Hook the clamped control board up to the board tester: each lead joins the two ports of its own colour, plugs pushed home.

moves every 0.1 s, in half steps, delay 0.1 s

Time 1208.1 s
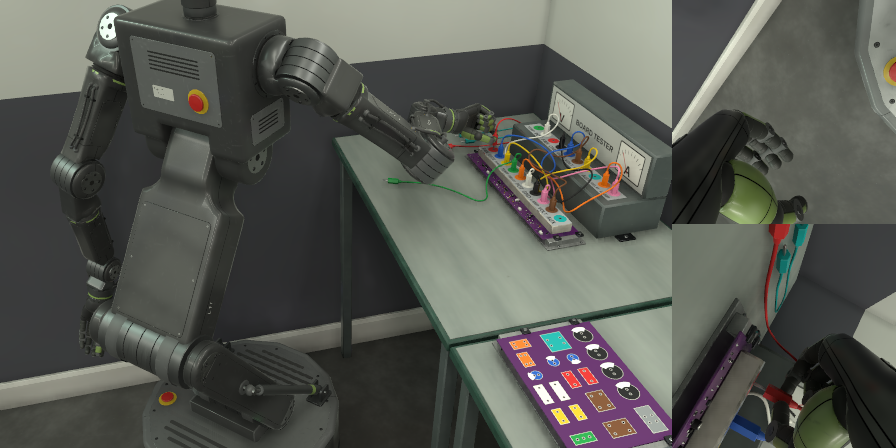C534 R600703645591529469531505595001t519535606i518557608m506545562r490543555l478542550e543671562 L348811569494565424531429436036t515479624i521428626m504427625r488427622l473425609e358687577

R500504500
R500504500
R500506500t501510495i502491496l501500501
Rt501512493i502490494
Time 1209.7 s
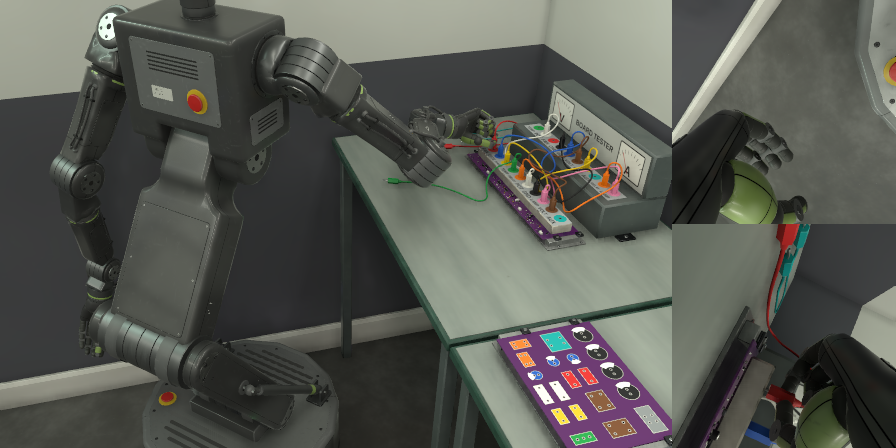C534 R600705644591530471531499595000t516537605i518557607m506545562r490543556l478542551e542673561 L347811569494565424531429436036t515479624i521428626m504427625r488427622l473425609e358687577

R495532490t505523485i506477483
R495528492
hold
R495524492
hold
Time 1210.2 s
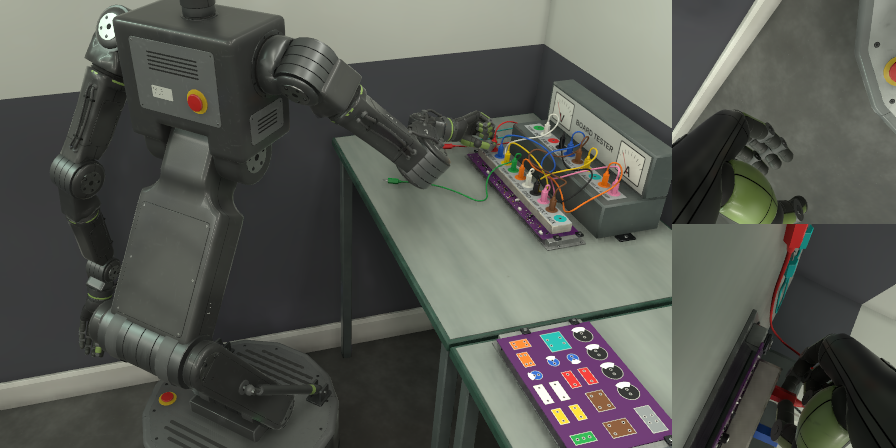C534 R600706644591530471531497595000t516538605i518558608m506545562r490543556l478542551e542673561 L347811569494565424531429436036t515479624i521428626m504427625r488427622l473425609e358687577

hold
R496518495
R498512496493500503500
R500506500
R499500502493498503500
R501496503
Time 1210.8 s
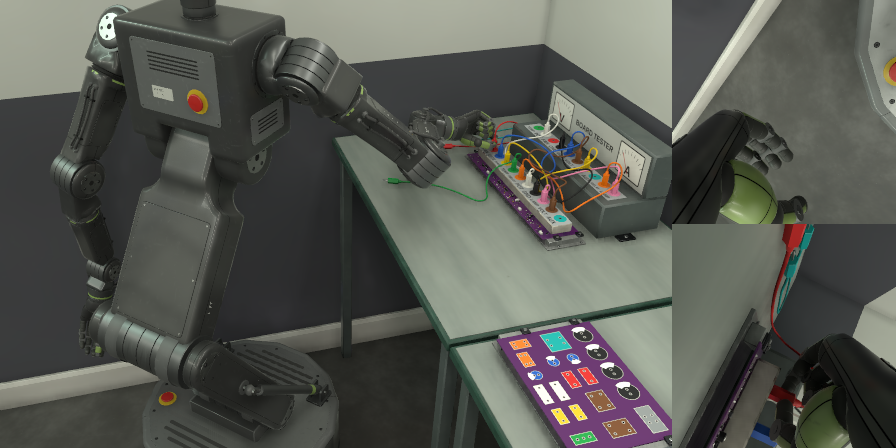C534 R600706644591531471531501595000t517537605i518557608m506545562r490543556l478542551e542673561 L348811569494565424531429436036t515479624i521428626m504427625r488427622l473425609e358687577

R502492504496500500500
R501492503
Rt503520486i505479485
R501492503500500500500t503523484i506477483
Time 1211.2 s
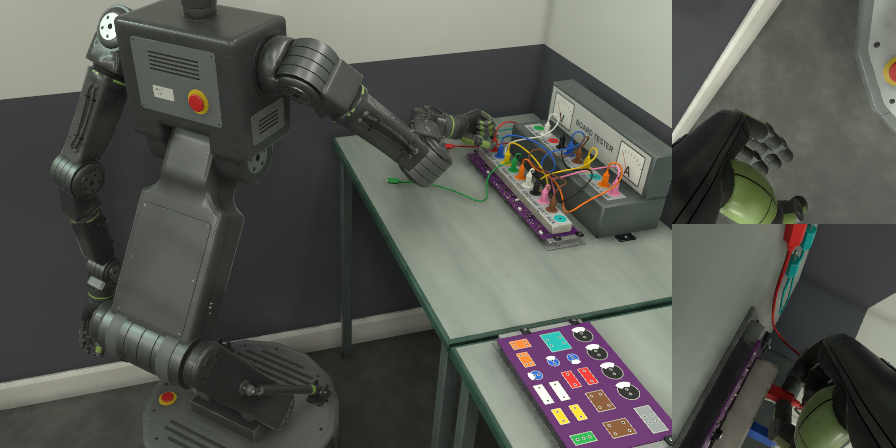C534 R600706644590530470531503595000t518537605i518557608m506545562r490543556l478542551e542673562 L348811569494565424531429436036t515479624i521428626m504427625r488427622l473425609e358687576

hold
hold
R499498502
hold
hold
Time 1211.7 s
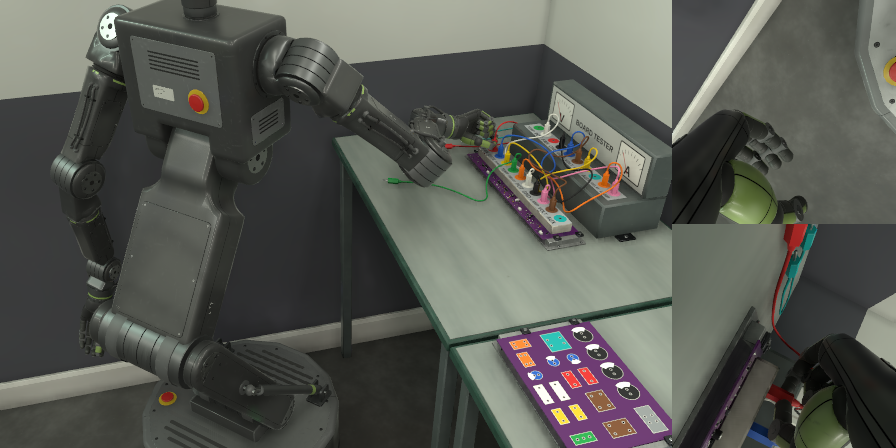C534 R600706644591530470530503595000t518537605i518557608m506545562r490543556l478542551e542673562 L348811569494565424531429436036t515479624i521428626m504427625r488427622l473425609e358687576

hold
R499498502
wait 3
Rt502522485i505478484
Rt501511493i502488493
Rt500499500i500499500
Rt500498500i497502500
Rt498496502i494504499
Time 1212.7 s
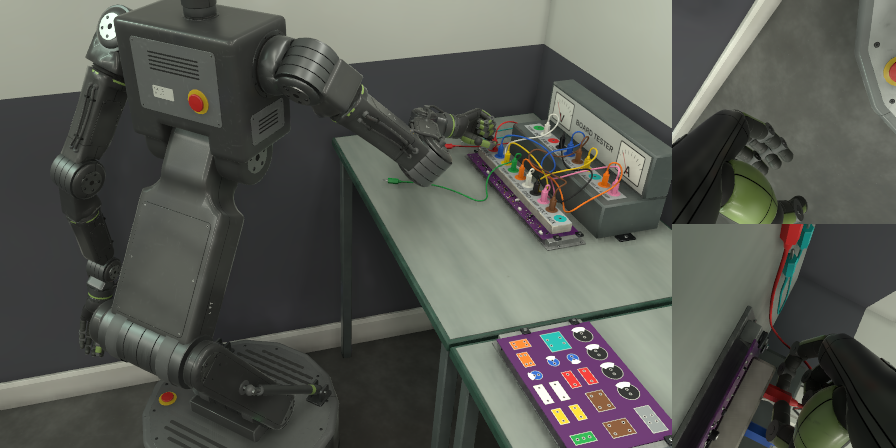C534 R600706645591530470530502595002t518534606i520558609m506545562r490543556l478542551e542673562 L348811569494565424531429436036t515479624i521428626m504427625r488427622l473425609e358687577

Rt499492500i497509499m500499503r500498502l500499502
Rt499491501m500499506r500499504l501498503
Rt500496500i499505500m500500507r500497504l501498506
Ri500501500m500500506r500499506l500499504
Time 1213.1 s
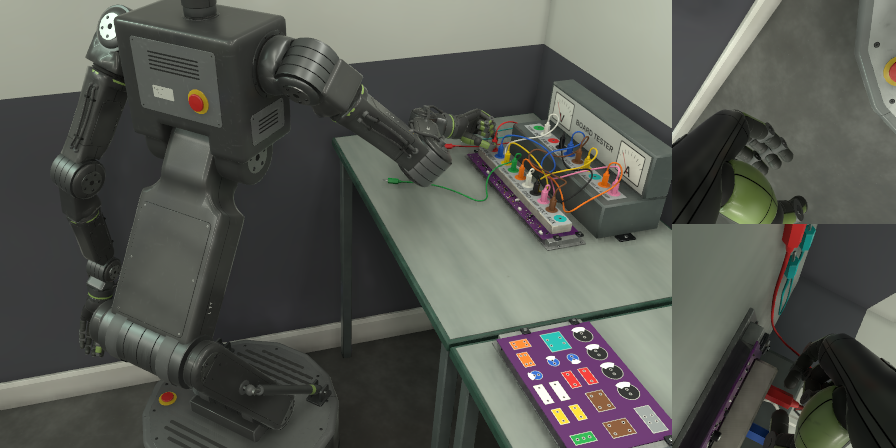C534 R600706645591530470530503595014t517526607i517567608m506544568r490541559l479540554e542673562 L348811569494565424531429436036t515479624i521428626m504427625r488427622l473425609e358687577

Rt500502500i500499500m500500506r500499503
Rr500500502l500500502
R496490502r500500502
R490474505m500500501
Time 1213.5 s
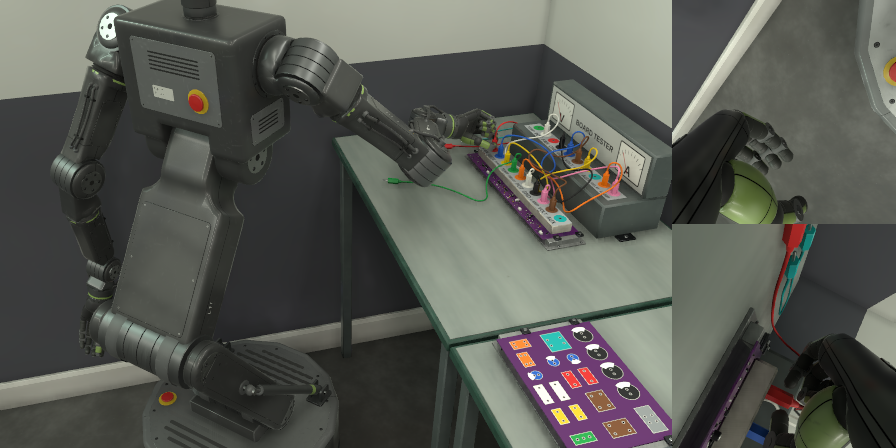C534 R600706644590530470531503595012t517528607i517566608m506544573r490540563l478540557e542673562 L348811569494565424531429436036t515479624i521428626m504427625r488427622l473425609e358687577

R483456508r500500502l500500501
R475444510r500500502l500500501
R466442505501498510500
R461450499502494523500
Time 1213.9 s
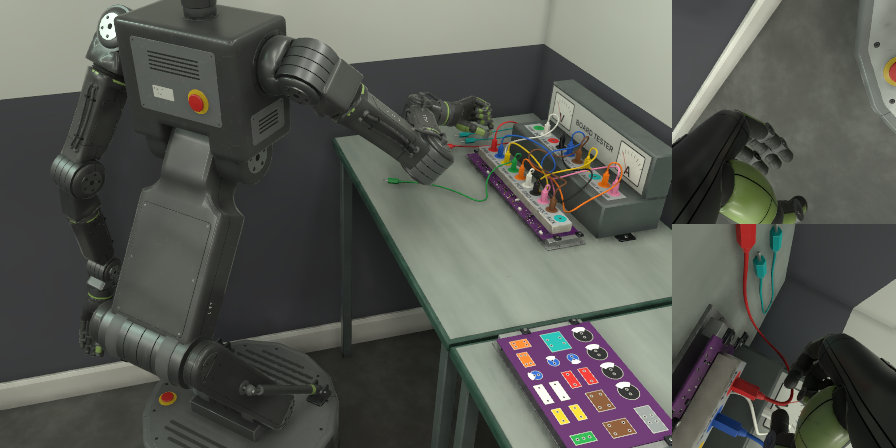C534 R594695646590533471530503595012t517528607i517566608m506544574r490540566l478540559e544671561 L348811569494565424531429436036t515479624i521428626m504427625r488427622l473425609e358687577

R461460494502492530500l501499501
R463472491500492533500
R464478489501492536500
R464478489502492537500
